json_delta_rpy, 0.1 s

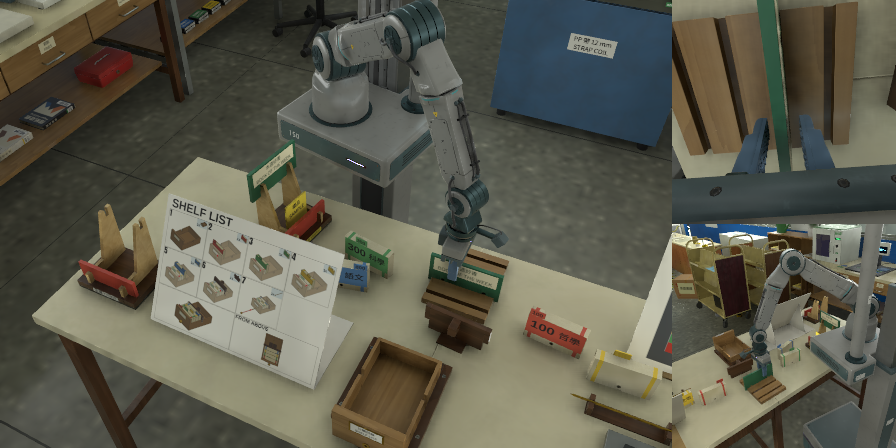R 232 462 823, -1 0 -100, 98 19 -1, 28. Base. Camera 1182 871 1930, -57 -45 -69, -61 79 -2

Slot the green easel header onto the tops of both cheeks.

{"arm": {"grip": 0.00}}
